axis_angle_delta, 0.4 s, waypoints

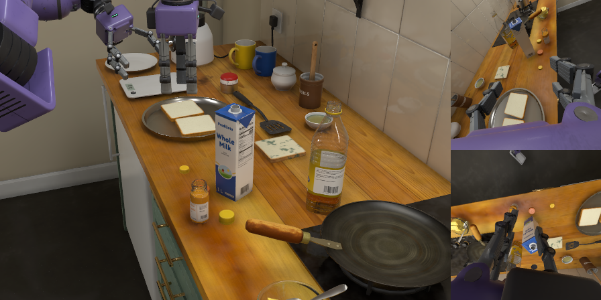R 367 -382 320, -1 0 -100, 92 39 -1, 45. L 604 -134 246, -27 -80 -53, -87 44 -22, 104. Camera -584 -923 763, 79 36 -49, 42 -91 0

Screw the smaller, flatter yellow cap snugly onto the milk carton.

right position: 5.1 2.6 -6.0; rotation: 0.01 0.00 1.00 40.5
left position: 1.2 -2.3 -5.3; rotation: -0.51 0.81 0.29 21.9
